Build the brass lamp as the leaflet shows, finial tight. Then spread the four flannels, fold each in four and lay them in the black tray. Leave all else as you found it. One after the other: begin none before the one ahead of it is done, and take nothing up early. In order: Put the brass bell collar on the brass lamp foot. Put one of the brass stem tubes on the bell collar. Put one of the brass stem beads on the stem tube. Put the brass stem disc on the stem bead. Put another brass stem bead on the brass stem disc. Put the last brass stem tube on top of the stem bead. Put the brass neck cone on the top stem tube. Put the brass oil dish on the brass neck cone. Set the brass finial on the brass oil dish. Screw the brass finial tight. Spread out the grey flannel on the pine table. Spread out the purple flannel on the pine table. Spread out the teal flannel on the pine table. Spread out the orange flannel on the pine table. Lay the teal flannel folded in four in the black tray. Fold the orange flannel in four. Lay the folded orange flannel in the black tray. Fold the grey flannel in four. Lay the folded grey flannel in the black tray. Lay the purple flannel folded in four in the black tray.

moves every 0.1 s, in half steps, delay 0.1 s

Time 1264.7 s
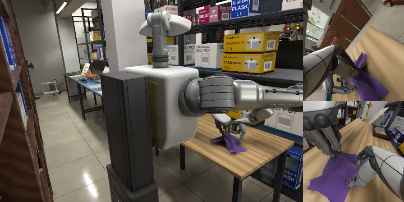C516 R614641508468593481450500586035t513516634i516587636m507547580r489544572e637556419 L598630499527595516442503582000t517461635i518444636m507452568r489454560e520553577

Ri500495500 Lt501487496
Ri500495500 Lt501487496
Ri500494500 Lt501487496
Rt500502501i500494500 Lt501487496
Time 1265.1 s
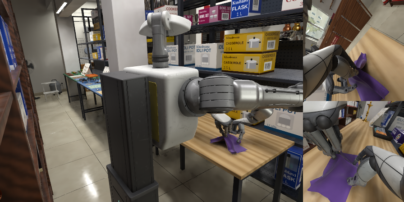C516 R613641507468593481450500586030t513518634i516581636m507547580r489544572e637556419 L598630499527595516442503582000t517461635i518444636m507452568r489454560e520553577

Rt500503501i500494500 Lt501487496
Rt501504500i500494500 Lt501487496
Rt501505500i500494500 Lt501487496
Rt501506500i500494500 Lt501487496
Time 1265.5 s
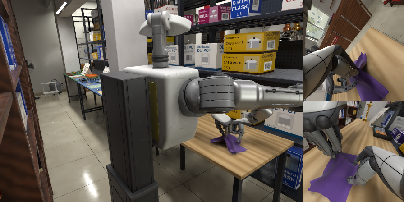C516 R613641507468593481450500586022t514522634i516574636m507547580r489544572e637556419 L598630499527595516442503582000t517461635i518444636m507452568r489454560e520553577

Ri500494500 Lt501487496
Rt501505500i501494500 Lt501487496
Rt501505500i501493500 Lt501487496
Rt501506500i501493500 Lt501487496
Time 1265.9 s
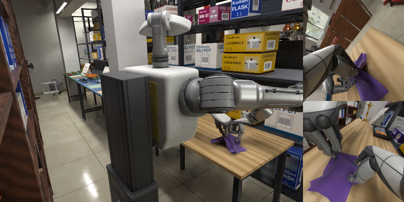C516 R613641507468593481450500586012t515528634i517566636m507547580r489544572e637556419 L598630499527595516442503582000t517461635i518444636m507452568r489454560e520553577

Rt501505500i500494500 Lt501487496
Rt501505500i500493500 Lt501487496
Rt501505500i501493500 Lt501487496
Rt501505500i501493499 Lt501487496
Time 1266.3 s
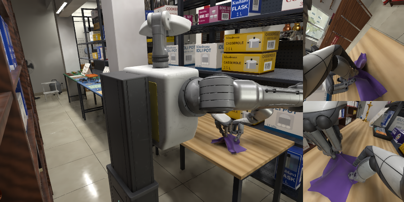C516 R613641507468593481450500586002t516535635i517559636m507547580r489544572e637556419 L598630499527595516442503582000t517461635i518444636m507452568r489454560e520553577

Rt501505500i501493498 Lt501487496
Rt501506500 Lt501487496
Rt501506500 Lt501487496
Rt501508499 Lt501487496
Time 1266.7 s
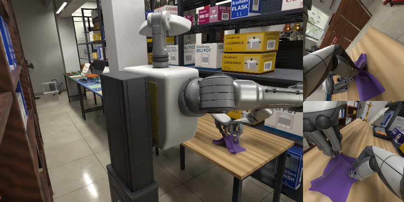C516 R613641507468593481450500586000t516538635i518556636m507547580r489544572e637556419 L598630499527595516442503582000t517461635i518444636m507452568r489454560e520553577

Ri500499500 Lt501487496
Rt501511497i501491497r500500499 Lt501487496
Rt502518494i503483494m500500497r500500497 Lt501487496
Rt503524491i504477490 Lt501487496
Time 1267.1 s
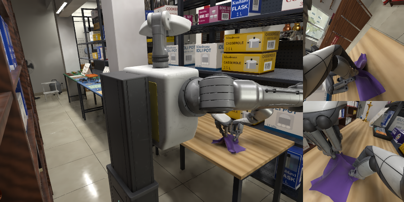C516 R613641507468593481450500586000t517539635i518556636m507547579r489544570e637556419 L598630499527595516442503582000t517461635i518444636m507452568r489454560e520553577

Rt503525490m500500496r500500497 Lt501487496
Rt503525491m500500497r500500497 Lt501487496
Rt503524491m500500497r500500497 Lt501487496
Rt503524491m500500497r500500497 Lt501487496
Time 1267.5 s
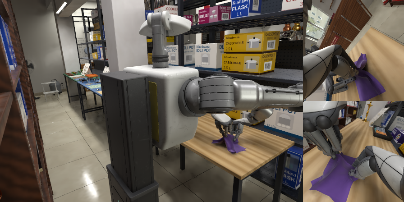C516 R613641507468593481450500586000t517540635i519556636m507547574r489544566e637556419 L598630499527595516442503582000t517461635i518444636m507452568r489454560e520553577

R499496498501500497500t503524491m500500497r500501497 L499498498502500499500t501487496
R500490500504500494500t503524491m500500497r500501497 L497494499505502496500t501487496
R500480500507500491500t503524491m500500497r500501497e504474500 L497490497509502490500t501487496
R500472500509500486500t503524491m500500497r500501497e507460495 L497488497512504487500t501487496
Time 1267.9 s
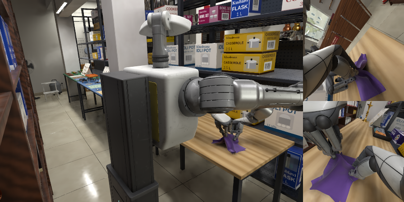C516 R614640508472594484450500586000t517540635i519556636m507547571r489545563e638553418 L598629499530593519443502582000t517461635i518444636m507452568r489454560e520554577

R501468502512500480500t503524491m500501497 L497484499512504487500t501487496
R500468504512500480500t503524491r500501499 L499482498511502489500t501487496
R501468504510500483500t503524491 L502482499508502493500t501487496
R501468502509500486500t503524491 L503480501506502493500t501487496
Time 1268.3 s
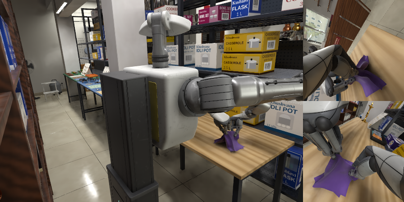C516 R615633509485599491450500586000t517540635i519556636m507548568r489546561e639542416 L598626499538589525445500583000t517461635i518444636m507452568r489454560e519554577

R503468501508500488500t503524491 L503478501t501487496
R503468503506500489500t503524491 L504476500503500497500t501487496
R503470503504500490500t503524491e496464506 L504476500503502497500t501487496e504478500
R503470501505502491500t503524491 L504476500501502497500t501487496e503480501
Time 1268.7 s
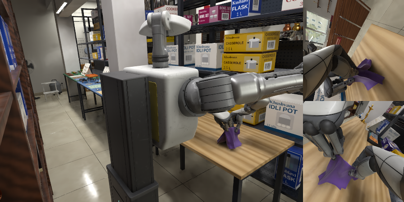C516 R616627510494600496450500586000t517540635i519556636m507548568r489546561e639533416 L600621500541587527446500584000t517461635i518444636m507452568r489454560e520551577

R501468504505502491500t503524491 L504478500501500497500t501487496e503482501
R501468504505500491500t503524491 L504478500503500497500t501487496e504480500
R503470501503500492500t503524491 L503476501503500497500t501487496
R503470501505502491500t503524491 L503476501503500497500t501487496
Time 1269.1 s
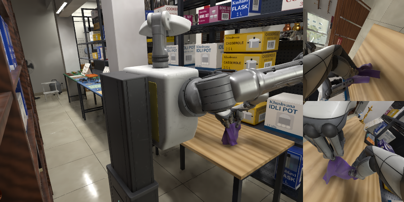C516 R617620511500600500450500587000t517540635i519556636m507548568r489546561e638525416 L601616500543586528446500584000t517461635i518444636m507452568r489454560e520547577

R503472501505502491500t503524491 L502480499501502497500t501487496
R501478502504500494500t503524491 L502484499501502497500t501487496
R500488500t503524491 L502488499501500497500t501487496
R497494499t503524491 Lt501487496
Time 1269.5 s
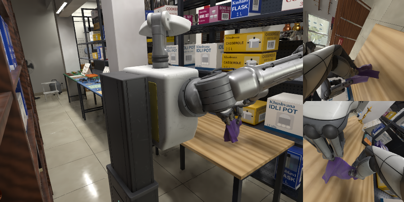C516 R618616512504600503451500587000t517540635i519556636m507548568r489546561e637519415 L602613501545585528447500585000t517461635i518444636m507452568r489454560e520545578

Rt503524491 Lt501487496
Rt503524491 Lt501487496
Rt503524491 Lt501487496
Rt503524491 Lt501487496
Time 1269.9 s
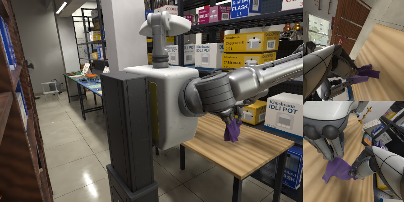C516 R618616512504600503451500587000t517540635i519556636m507548568r489546561e637519415 L602613501545585528446500584000t517461635i518444636m507452568r489454560e520545578

Rt503524491 Lt501487496
Rt503524491 Lt501487496
Rt503524491 Lt501487496
Rt503524491 Lt501487496
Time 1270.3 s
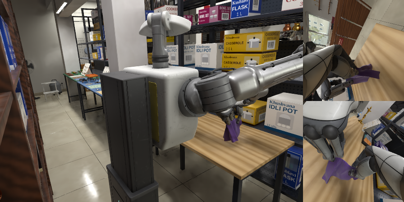C516 R618616512504600503451500587000t517540635i519556636m507548568r489546561e637519415 L602613501545585528447500584000t517461635i518444636m507452568r489454560e520545578

Rt503524491 Lt501487496
Rt503524491 Lt501487496
Rt503524491 Lt501487496
Rt503524491 Lt501487496
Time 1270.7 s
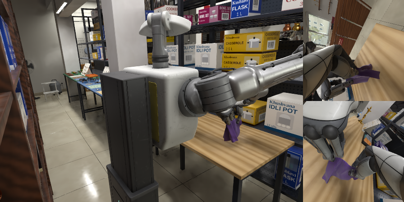C516 R618616512504600503451500587000t517540635i519556636m507548568r489546561e637519415 L602613501545585528447500584000t517461635i518444636m507452568r489454560e520545578

Rt503524491 Lt501487496
Rt503524491 Lt501487496
R505498502t503524491 L506498504t501487496
R514498509501502497500t503524491 L515498511t501487496
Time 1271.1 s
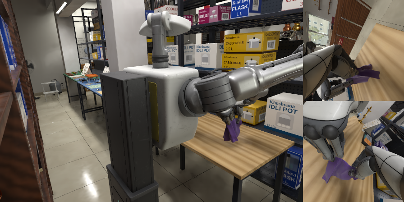C516 R619616513504600503451500587000t517540635i519556636m507548568r489546561e637520415 L602613501545585528447500585000t517461635i518444636m507452568r489454560e520545578

R525500520500502496500t503524491 L528498521499500503500t501487496
R537500528502502495500t503524491e501530519 L540498529t501487496
R544498534t503524491e500532517 L546498535499500503500t501487496
R544496534503502497500t503524491e499532524 L546496535t501487496
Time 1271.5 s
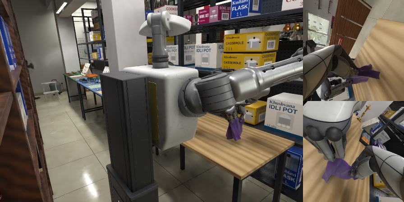C516 R627616519507600504452500588000t517540635i519556636m507548568r489546561e637524418 L611613508543586528447500585000t517461635i518444636m507452568r489454560e521540577

R537498528502502495500t503524491 L540496531498500501500t501487496
R528498521t503524491 L529496523498500501500t501485496i502513495
R516496513t503524491 L516496513t501486496i502512496
Rt503524491 Lt501488496i502511496
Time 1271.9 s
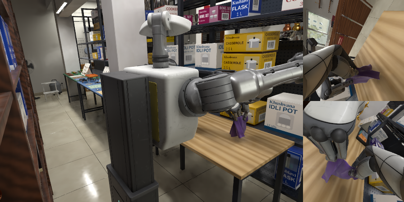C516 R634616524509600504453500588000t517540635i519556636m507548568r489546561e637528421 L618612513543587527447500585000t517460635i518443636m507452568r489454560e523537576

R499498498t503524491 Lt501488496i502512496
R499498496501500497500t503524491 Lt501488496
Rt503524491 Lt502486496i502512496
Rt503524491 Lt502486496
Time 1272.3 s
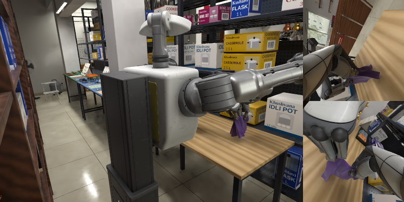C516 R634615524510599505453500588000t517540635i519556636m507548568r489546561e637528421 L618612513543586527447500585000t517461635i518444636m507452568r489454560e523537576

R497498499t503524491 Lt502486496
Rt503524491 Lt502486496
Rt503524491 Lt502486496
Rt503524491 Lt502486496 B500501500
Rt503524491 Lt502486496 B502507500
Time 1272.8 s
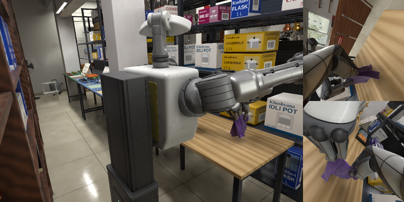C516 R634615525510599505453500588000t517540635i519556636m507548568r489546561e637528422 L618612513543586527447500585000t517461635i518444636m507452568r489454560e523537576

Rt503524491 Lt502486496 B505515499
Rt503524491 Lt502486496 B508524499
Rt503524491 Lt502486496 B511533499
Rt503524491 Lt502486496 B513541499
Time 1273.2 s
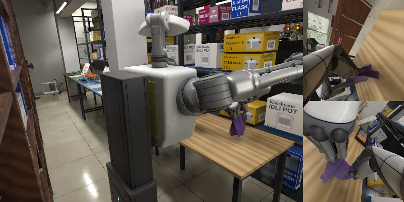C516 R632615532509599505453500588000t517540635i519556636m507548568r489546561e634528431 L616612520543586527447500585000t517461635i518444636m507452568r489454560e521537586

R496498501500500500500t503524491 Lt502486496 B515547499
R496498500t503524491 Lt502486496 B517553499
Rt503524491 Lt502486496 B518558499
Rt503524491 Lt502486496 B519561498
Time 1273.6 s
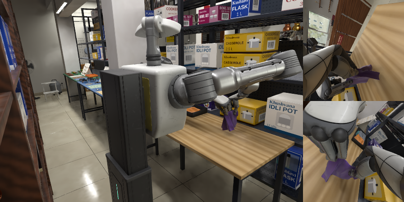C516 R626615553509599505453500588000t517540635i519556636m507548568r489546561e628528454 L610612542543586527447500585000t517461635i518444636m507452568r489454560e515537609

Rt503524491 Lt502486496 B521563498
Rt503524491 Lt502486496 B521564499
Rt503524491 L500500500t502486496 B521565499
Rt503524491 Lt502486496 B520563498
